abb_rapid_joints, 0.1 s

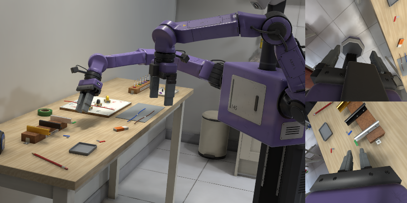R joints 111 64 64 79 106 65 -33, 636 -362 879, 42 43 -80, 40 -88 -26, 24. L joints 154 -7 34 79 18 -90 63, 489 4 1011, 0 0 -100, 0 -100 0, 94. Torso joints 611. Camera 1177 1253 1353, -45 -86 -24, -89 45 8
T_ROB_R: MoveAbsJ [111.0,63.8,64.2,78.8,106.0,64.7,-33.0], vmax, fine, tool0;
T_ROB_R: g_MoveTo 23.6;
T_ROB_L: MoveAbsJ [154.0,-7.0,33.9,78.8,17.7,-90.5,62.5], vmax, fine, tool0;
T_ROB_L: g_MoveTo 94.0;
Set_torso [611.5];

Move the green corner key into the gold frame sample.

T_ROB_R: MoveAbsJ [104.3,62.8,68.0,76.3,111.4,58.3,-57.2], vmax, fine, tool0;
